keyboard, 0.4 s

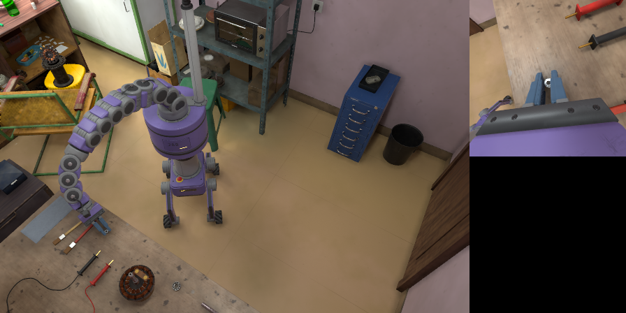R -585 1374 637, 50 75 -44, -68 2 -74, 16. Base. Camera 1653, -1 80 60, 100 1 0

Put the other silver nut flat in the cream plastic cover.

> r5 x4
